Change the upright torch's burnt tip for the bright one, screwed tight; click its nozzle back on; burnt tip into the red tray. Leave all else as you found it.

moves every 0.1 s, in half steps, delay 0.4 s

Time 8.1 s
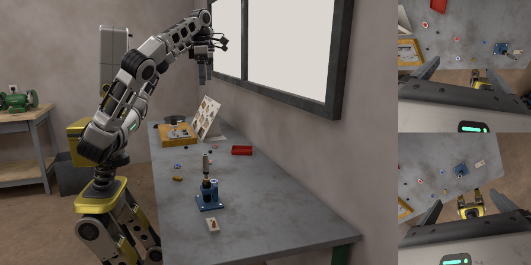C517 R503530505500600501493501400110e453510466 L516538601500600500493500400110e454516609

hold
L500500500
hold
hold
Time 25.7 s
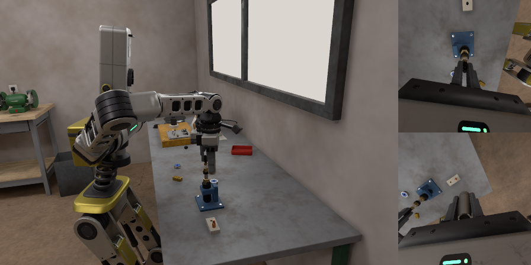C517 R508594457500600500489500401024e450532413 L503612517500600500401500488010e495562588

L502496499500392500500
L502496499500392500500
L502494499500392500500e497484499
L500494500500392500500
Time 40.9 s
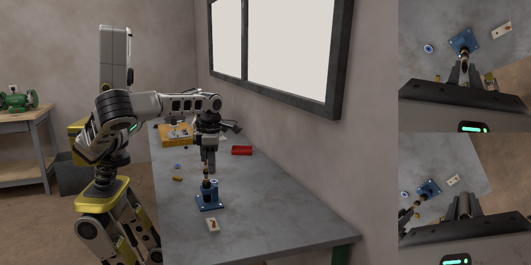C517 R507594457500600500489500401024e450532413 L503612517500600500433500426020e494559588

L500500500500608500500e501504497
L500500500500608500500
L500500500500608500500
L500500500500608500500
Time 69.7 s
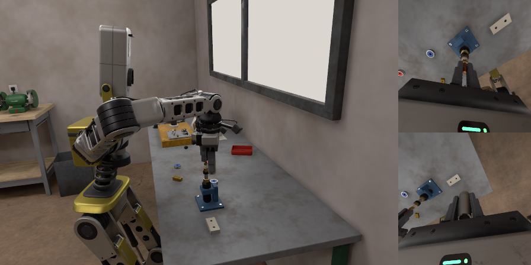C517 R508594457500600500489500401024e452536411 L503612517500600500423500436010e494561588

L500500500500608500500
L500500500500608500500
L500500500500608500500e501502497
L500500500500608500500
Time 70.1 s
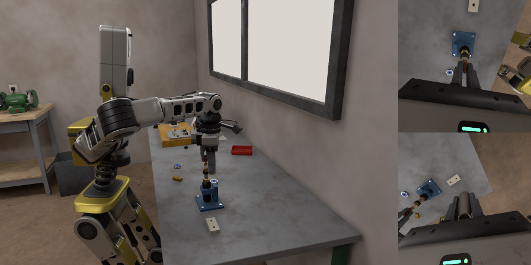C517 R507594457500600500489500401024e452537411 L503612517500600500401500514010e495563588

L500500500500608500500
L500500500500608500500
L500500500500608500500
L500500500500608500500e500502500
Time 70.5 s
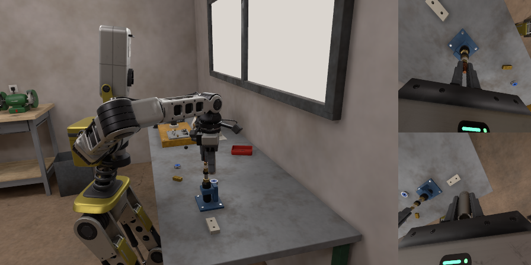C517 R508594457500600500489500401024e452537411 L503612517500600500443500582010e495564588

L500500500500608500500
L500500500500608500500
L500500500500600500500
L500500500500562500500
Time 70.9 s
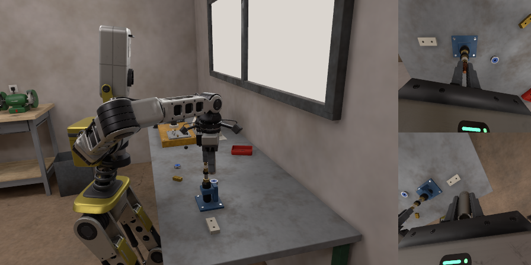C517 R508594457500600500489500401024e452537411 L503612517500600500512500599010e495567588

hold
hold
hold
L500500500500498500510
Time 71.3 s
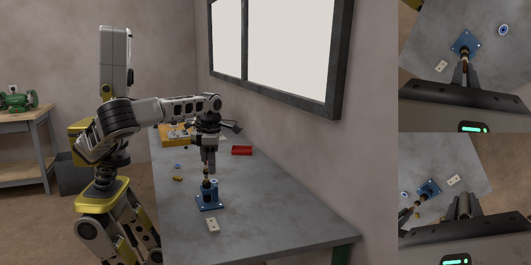C517 R508594457500600500489500401024e452536411 L503612517500600500583500555010e495568588

L500500500500492500500e499494503
L500500500500470500500e499492503
L500500500500446500500
L500500500500420500500
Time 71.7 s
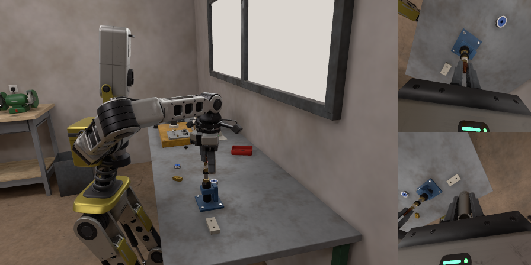C517 R508594457500600500489500401024e452536411 L503612517500600500585500553013e495568588

L500500500500402500500
L500500500500394500500e498488501
L500500500500392500500
L500498500500392500500
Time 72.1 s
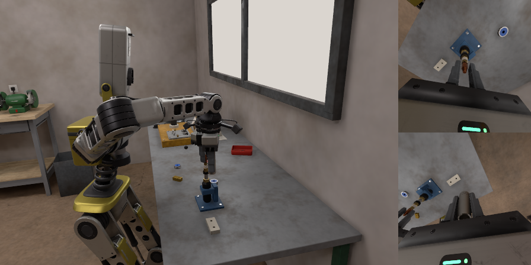C517 R508594457500600500489500401024e452536411 L503612517500600500558500582020e495567588

L500498500500392500500
L498500501500392500500
L498500501500392500500e498488501
L500500500500392500500
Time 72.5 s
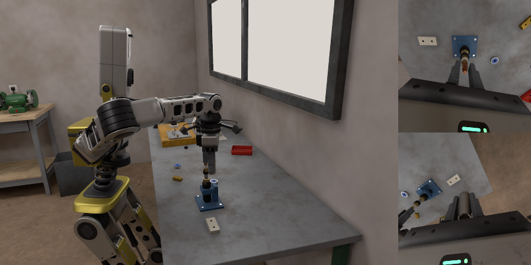C517 R508594457500600500489500401024e452536411 L503612517500600500480500598020e495565588

L500500500500392500500
L500500500501392502500
L500500500501392502500e498486501
L500500500500392500500
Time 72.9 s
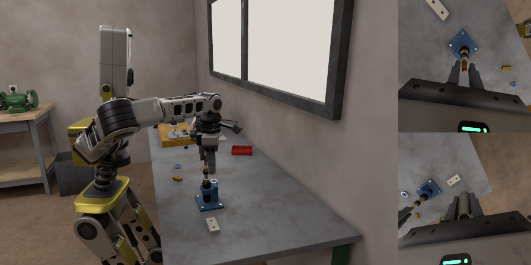C517 R507594457500600500489500401024e452536411 L503612517500600500414500551020e495564588

L500500500499392498500
L500500500500392500500
L500500500500392500500e498490501
L500500500500392500500
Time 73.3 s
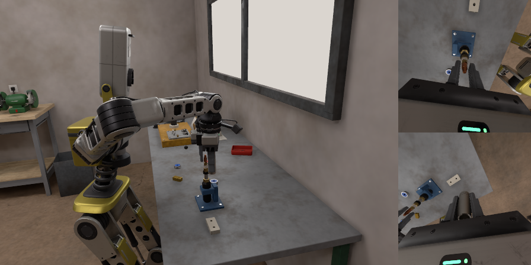C517 R508594457500600500489500401024e452536411 L503612517500600500404500471020e495561588

L500500500498394501500
L500500500498392501500e497486502
L500500500500392500500
L499500498500392500500
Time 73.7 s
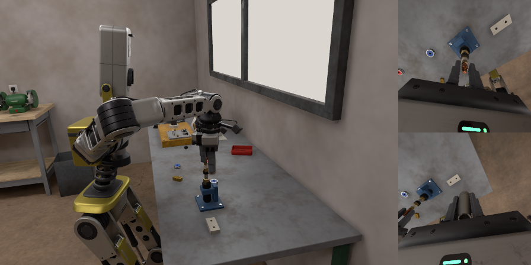C517 R508594457500600500489500401024e452536411 L503612517500600500457500410020e494560588

L500500500500392500500
L500498500500392500500e497484499
L500500500500400500500
L500500500500438500500
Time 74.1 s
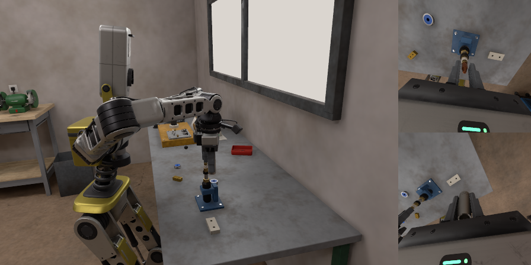C517 R507594457500600500489500401024e452536411 L503612517500600500538500407020e494557589

L500500500500480500480
L500500500500500500500
L500500500500508500500
L500500500500530500500
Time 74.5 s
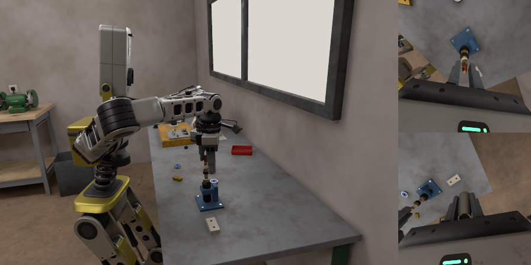C517 R508594457500600500489500401024e452536411 L503612517500600500587500451020e493555588

L500500500500554500500
L500500500500580500500
L500500500500598500500e501508502
L500500500500606500500
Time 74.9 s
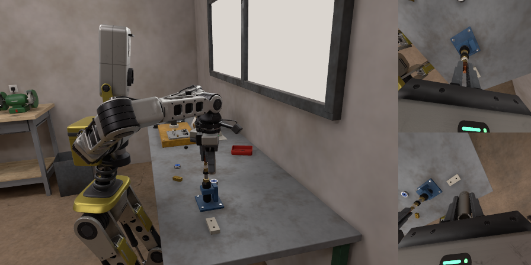C517 R508594457500600500489500401024e452536411 L503612517500600500582500443010e493555588

L500500500500608500500
L500500500500608500500e502508499
L500500500500608500500
L500500500500608500500
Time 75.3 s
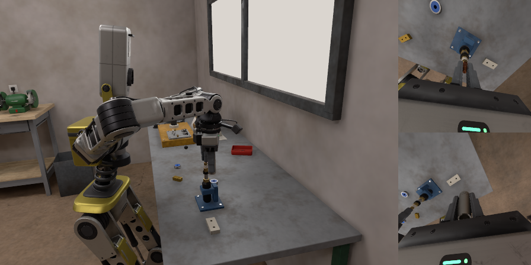C517 R507594457500600500489500401024e452536411 L503612517500600500526500404010e494558589

L500500500500608500500
L500500500500608500500e502508499
L500500500500608500500
L500500500500608500500
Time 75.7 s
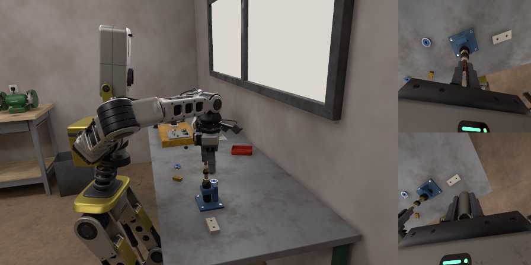C517 R508594457500600500489500401024e452536411 L503612517500600500447500415010e494560589

L500500500500608500500e501504497
L500500500500608500500
L500500500500608500500
L500500500500608500500
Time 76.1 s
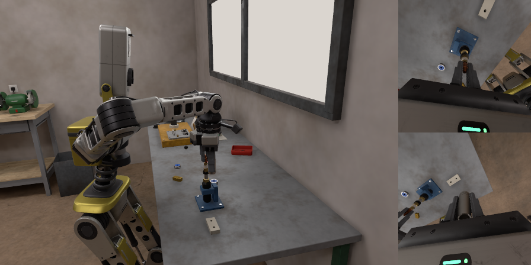C517 R508594457500600500489500401024e452536411 L503612517500600500402500482010e495563588

L500500500500608500500e501502497
L500500500500608500500
L500500500500608500500
L500500500500608500500
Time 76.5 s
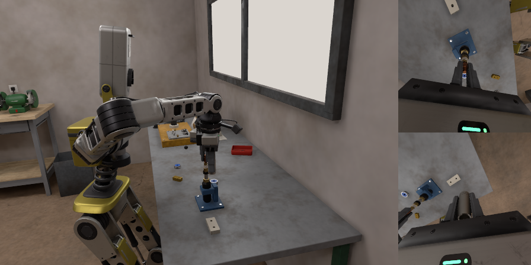C517 R508594457500600500489500401024e452536411 L503612517500600500421500561010e495565588

L500500500500608500500e500502500
L500500500500608500500
L500500500500608500500
L500500500500608500500
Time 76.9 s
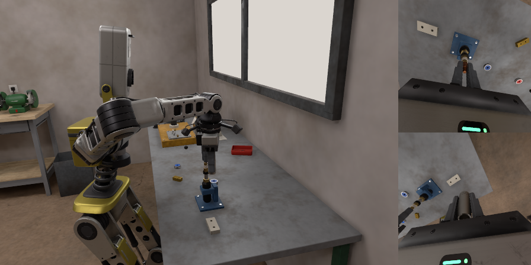C517 R508594457500600500489500401024e452537411 L503612517500600500491500600010e495566588

L500500500500600500500e500502500
L500500500500562500500
hold
hold
